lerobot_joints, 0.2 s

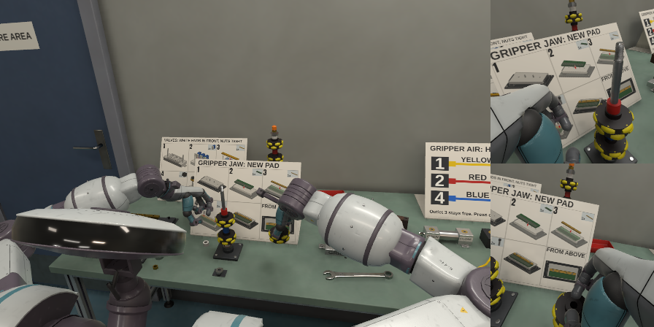R joints 128 65 -81 127 -114 72 -96, 691 -185 144, 7 34 -94, 98 -19 1, 10, tips 24 35 134, 26 75 136, 9 56 78. L joints 115 53 -70 114 75 -63 56, 744 93 124, -8 -39 -92, -97 23 -1, 17, tips 24 -32 133, 26 -84 135, 9 -54 93. Torso joints 299. Base. Camera -213 -333 798, 88 24 -41, 23 -97 -6
{"right_j1.pos": 128.1, "right_j2.pos": 64.9, "right_j3.pos": -80.7, "right_j4.pos": 127.5, "right_j5.pos": -114.1, "right_j6.pos": 71.7, "right_j7.pos": -96.0, "right_grip.pos": 9, "right_thumb_x.pos": 24.3, "right_thumb_y.pos": 34.7, "right_thumb_z.pos": 134.1, "right_index_x.pos": 26.4, "right_index_y.pos": 74.7, "right_index_z.pos": 136.4, "right_middle_x.pos": 8.9, "right_middle_y.pos": 55.9, "right_middle_z.pos": 78.4, "left_j1.pos": 115.4, "left_j2.pos": 53.5, "left_j3.pos": -69.6, "left_j4.pos": 114.1, "left_j5.pos": 75.1, "left_j6.pos": -62.7, "left_j7.pos": 55.9, "left_grip.pos": 14, "left_thumb_x.pos": 24.4, "left_thumb_y.pos": -31.8, "left_thumb_z.pos": 133.4, "left_index_x.pos": 25.7, "left_index_y.pos": -84.5, "left_index_z.pos": 135.4, "left_middle_x.pos": 8.6, "left_middle_y.pos": -54.3, "left_middle_z.pos": 93.0, "t1.pos": 299.3, "forward.pos": 0.0, "left.pos": 0.0, "turn_left.pos": 0.0}

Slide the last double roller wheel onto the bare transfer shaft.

{"right_j1.pos": 131.0, "right_j2.pos": 60.0, "right_j3.pos": -78.4, "right_j4.pos": 125.1, "right_j5.pos": -110.9, "right_j6.pos": 75.9, "right_j7.pos": -95.4, "right_grip.pos": 0, "right_thumb_x.pos": 24.9, "right_thumb_y.pos": 47.2, "right_thumb_z.pos": 128.3, "right_index_x.pos": 29.1, "right_index_y.pos": 58.6, "right_index_z.pos": 127.6, "right_middle_x.pos": 8.9, "right_middle_y.pos": 56.2, "right_middle_z.pos": 78.4, "left_j1.pos": 112.6, "left_j2.pos": 53.6, "left_j3.pos": -69.3, "left_j4.pos": 109.8, "left_j5.pos": 82.0, "left_j6.pos": -59.2, "left_j7.pos": 41.2, "left_grip.pos": 14, "left_thumb_x.pos": 24.5, "left_thumb_y.pos": -31.7, "left_thumb_z.pos": 133.4, "left_index_x.pos": 25.8, "left_index_y.pos": -84.5, "left_index_z.pos": 135.3, "left_middle_x.pos": 8.6, "left_middle_y.pos": -54.2, "left_middle_z.pos": 92.3, "t1.pos": 299.3, "forward.pos": -0.1, "left.pos": 0.1, "turn_left.pos": 0.0}
